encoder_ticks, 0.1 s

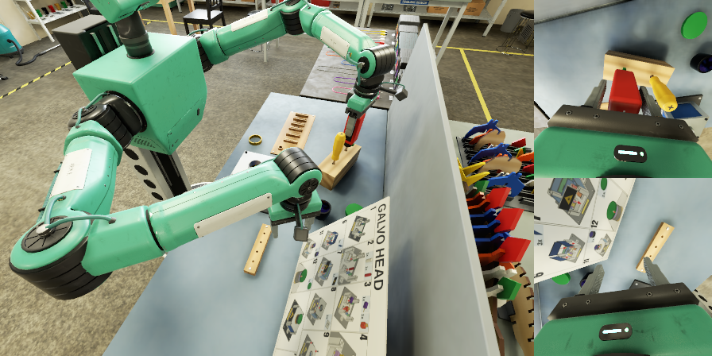R joints 104 50 -100 97 -81 89 -76, 611 -289 129, 0 0 -100, -84 -54 0, 74. L joints 111 17 -111 67 -66 87 25, 708 105 176, -3 1 -100, -35 -94 0, 60. Torso joints 568. Base. Camera 669 -586 666, -24 61 -75, 94 33 -3
3229,2614,912,3151,1123,3065,1180,74,3309,2247,790,2812,1298,3037,2329,60,568,0,0,2048

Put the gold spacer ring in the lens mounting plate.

3217,2549,906,3118,1125,3045,1170,74,3317,2246,794,2810,1302,3046,2328,60,569,0,0,2048
